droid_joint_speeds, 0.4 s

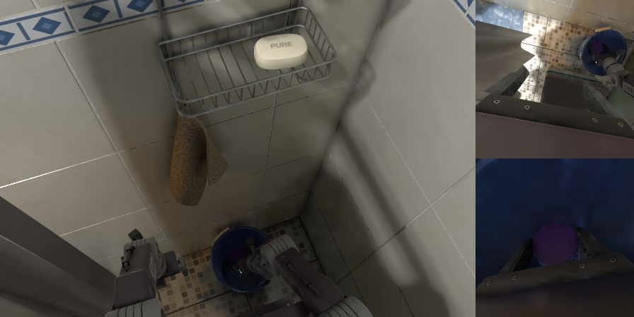R joints -10 120 61 -19 -31 -169, 427 -77 111, 43 25 -87, 33 -94 -11, 84. L joints -3 14 130 0 36 3, 335 173 586, 0 0 -100, 0 -100 0, 110. Torso joints 295. Camera 73 57 1689, 43 -16 -89, -33 -94 0

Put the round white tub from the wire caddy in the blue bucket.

[0.00, -0.01, 0.00, 0.00, 0.00, 0.00, 0.28, 0.00, 0.00, -0.01, 0.00, 0.01, 0.00, 0.00, -0.021]
